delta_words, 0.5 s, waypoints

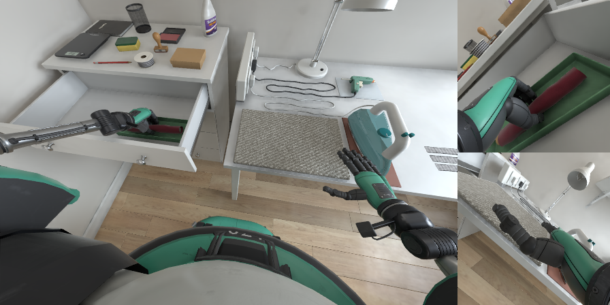R 365 496 158, -1 94 35, -3 -35 93, 94, tips 118 39 41, 26 144 97, 4 154 102, -18 145 97, -40 123 85. L -346 534 436, 2 99 15, -22 15 -96, 23, tips 16 -20 125, 21 -59 126, 3 -57 127, -13 -56 122, -28 -51 110. Base. Camera 533, -2 87 49, 100 2 0

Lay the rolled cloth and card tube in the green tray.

R right 0 close 1t500500500i500499501m500499501r500500500l500500500 L right 0 open 26t499505499i500480499m501479498r500478500l501470500 B500500500
